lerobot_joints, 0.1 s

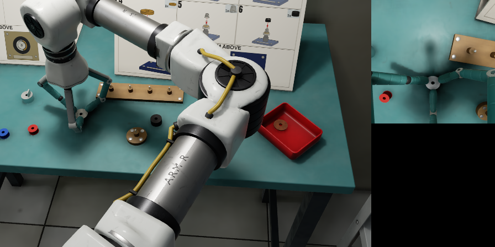R joints 96 38 -89 89 -90 91 -13, 579 -124 864, 0 0 -100, -45 -89 0, 22, tips 0 -16 166, 16 8 167, -15 9 167. Torso joints 264. Base. Camera -38 -342 1622, 62 -1 -78, -4 -100 -1
{"j1.pos": 96.3, "j2.pos": 38.4, "j3.pos": -88.7, "j4.pos": 88.9, "j5.pos": -90.4, "j6.pos": 91.3, "j7.pos": -12.9, "grip.pos": 13, "thumb_x.pos": 0.0, "thumb_y.pos": -16.4, "thumb_z.pos": 166.1, "index_x.pos": 16.2, "index_y.pos": 8.4, "index_z.pos": 167.2, "middle_x.pos": -15.0, "middle_y.pos": 9.1, "middle_z.pos": 167.0, "t1.pos": 264.4, "forward.pos": 0.0, "left.pos": 0.0, "turn_left.pos": 0.0}

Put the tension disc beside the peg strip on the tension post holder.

{"j1.pos": 98.3, "j2.pos": 39.0, "j3.pos": -87.7, "j4.pos": 89.1, "j5.pos": -88.8, "j6.pos": 93.7, "j7.pos": -14.8, "grip.pos": 4, "thumb_x.pos": 0.0, "thumb_y.pos": -11.4, "thumb_z.pos": 163.9, "index_x.pos": 7.7, "index_y.pos": 4.6, "index_z.pos": 163.4, "middle_x.pos": -7.8, "middle_y.pos": 4.9, "middle_z.pos": 163.4, "t1.pos": 264.5, "forward.pos": 0.1, "left.pos": 0.0, "turn_left.pos": 0.0}
